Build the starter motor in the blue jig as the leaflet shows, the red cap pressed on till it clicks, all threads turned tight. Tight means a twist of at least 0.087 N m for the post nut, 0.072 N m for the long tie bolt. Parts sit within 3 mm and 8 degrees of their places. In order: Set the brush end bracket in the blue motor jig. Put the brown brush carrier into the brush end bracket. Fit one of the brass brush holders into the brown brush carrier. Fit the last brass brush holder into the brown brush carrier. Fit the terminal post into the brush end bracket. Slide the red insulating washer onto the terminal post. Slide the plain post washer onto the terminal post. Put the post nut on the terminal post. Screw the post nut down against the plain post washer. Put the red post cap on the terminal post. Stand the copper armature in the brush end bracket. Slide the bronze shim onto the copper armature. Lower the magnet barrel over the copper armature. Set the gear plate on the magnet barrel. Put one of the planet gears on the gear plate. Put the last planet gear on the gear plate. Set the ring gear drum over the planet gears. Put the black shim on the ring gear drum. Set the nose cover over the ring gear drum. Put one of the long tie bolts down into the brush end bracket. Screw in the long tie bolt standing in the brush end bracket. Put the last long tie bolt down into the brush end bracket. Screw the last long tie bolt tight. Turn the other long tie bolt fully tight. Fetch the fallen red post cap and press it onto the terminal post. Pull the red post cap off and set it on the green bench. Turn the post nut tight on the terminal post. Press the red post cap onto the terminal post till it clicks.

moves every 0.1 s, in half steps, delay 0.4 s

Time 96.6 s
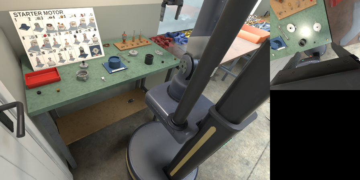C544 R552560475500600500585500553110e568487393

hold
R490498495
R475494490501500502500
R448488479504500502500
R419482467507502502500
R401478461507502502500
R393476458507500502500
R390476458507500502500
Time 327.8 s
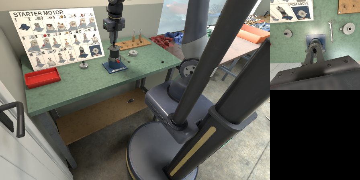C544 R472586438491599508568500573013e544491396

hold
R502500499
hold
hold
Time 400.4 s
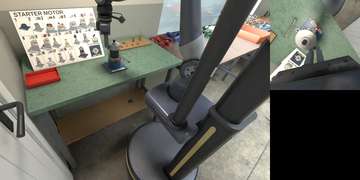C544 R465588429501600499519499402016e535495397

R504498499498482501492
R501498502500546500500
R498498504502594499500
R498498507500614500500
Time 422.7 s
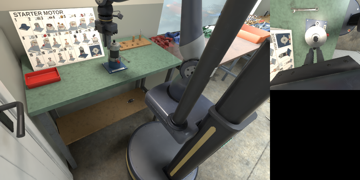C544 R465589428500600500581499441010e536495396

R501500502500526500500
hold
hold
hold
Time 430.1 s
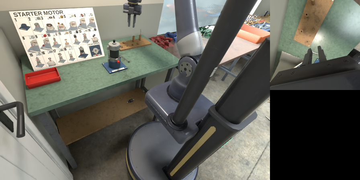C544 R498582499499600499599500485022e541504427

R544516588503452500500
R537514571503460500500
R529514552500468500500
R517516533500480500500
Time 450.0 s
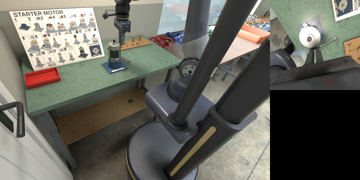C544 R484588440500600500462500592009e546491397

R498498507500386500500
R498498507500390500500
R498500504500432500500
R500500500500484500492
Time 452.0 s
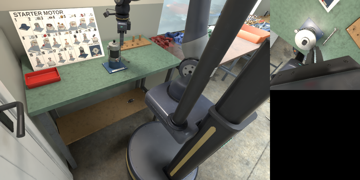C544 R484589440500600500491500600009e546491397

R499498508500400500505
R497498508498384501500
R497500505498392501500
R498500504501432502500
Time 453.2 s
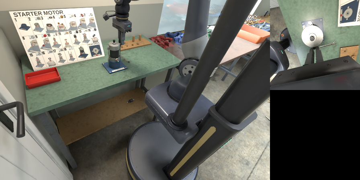C544 R484588441499600500442500582009e546491398

R500500506500406500500
R498500507500384500500
R497498505500390500500
R500498503500432500500
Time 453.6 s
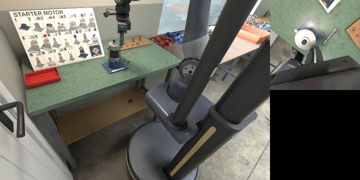C544 R484588440500600500489500599014e546491397

R503500500500484500492
R503500497500546500500
R506498495500594500500
R505498493500614500500
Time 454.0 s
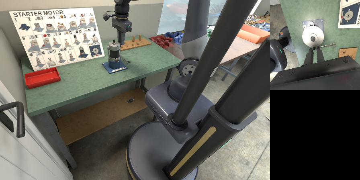C544 R483588441500600500423500564014e546491398

R505498493500608500500
R503498495500570500500
R502498499500516500510
R500498503498454501505
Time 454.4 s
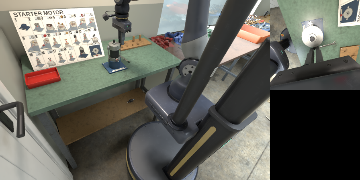C544 R484588441500600500443500582009e546491398

R500500506498406501500
R501500507500386500500
R498498507500392500500
R498498504500430500500
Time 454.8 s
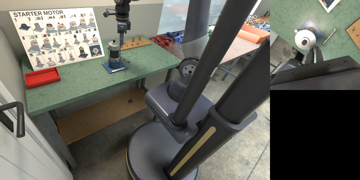C544 R484588440500600500489500599014e546491397

R500500500501482502492
R505500496501544502500
R506500495500594500500
R506500492499616498500
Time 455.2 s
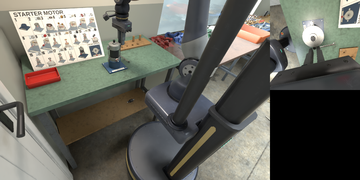C544 R484588441500600499424500565014e545491398

R505500493500610500500
R503500495500568500500
R502500499500518500505
R501500502500454500500
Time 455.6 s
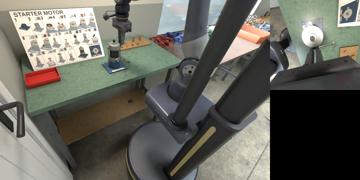C544 R484588441499600500442500581009e546491398

R500500506500406500500
R498498507498384501500
R497498505498390501500
R498498504500432500500
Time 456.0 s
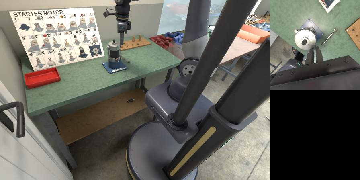C544 R484588440500600500489500599010e546491397

R501500502502484499492
R504500499500546500500
R506498495500594500500
R506498492500614500500
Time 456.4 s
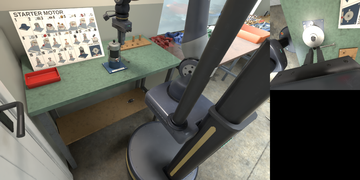C544 R483588441499600499423500564014e546491398

R505498493500610500500
R503498495500570500500
R503498497500524500504
hold
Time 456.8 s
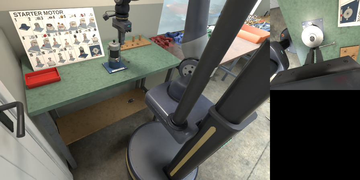C544 R484589441500600499442500582009e546491398

hold
hold
hold
hold
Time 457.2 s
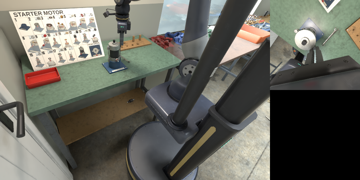C544 R484589440500600500491500600009e546491397

R501498502500452500510
R500498506500402500505
R498498507500384500500
R498500507500388500500
R498500504500430500500
R500500500500484500492
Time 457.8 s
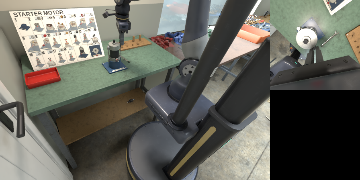C544 R484589440500600500467500594014e546491397

R505498496500546500500
R506498495500592500500
R506498492500614500500
R505498493500612500500
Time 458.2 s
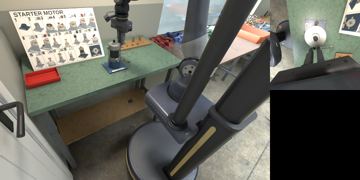C544 R483589441500600500418500557011e545491398

R503498495500570500504
R502498499500518500510
R500498503498454501504
R500500506498406501500
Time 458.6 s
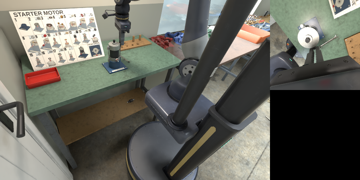C544 R484589440500600500470500596010e546491398

R498500507500386500500
R498500507501388502500
R500498503501430502500
R503498500500484500492
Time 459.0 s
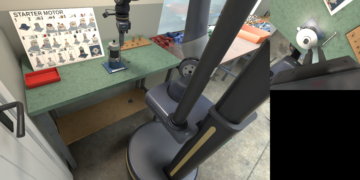C544 R484588440500600499467501594020e546491397

R503500497500544500500
R506500495500594500500
R505500493500616500500
R505500493500608500500
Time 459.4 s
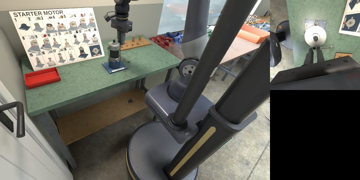C544 R483588441499600500418500557011e546491398

R502500496500568500504
R502500499500516500510
R500500503500456500504
R500498506500406500500
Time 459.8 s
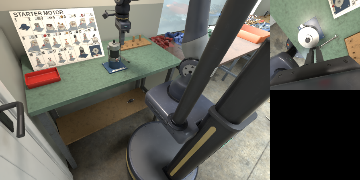C544 R484588440500600500471500596010e546491398

R498498507500386500500
R498500507500392500500
R500500503500432500500
R501498502500482500492
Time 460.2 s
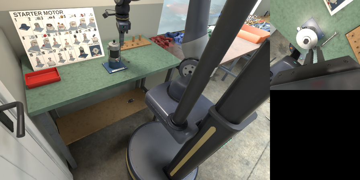C544 R484589440500600500466500594014e546491397

R503498497500544500500
R506498495500594500500
R505498493500614500500
R505498493500610500500
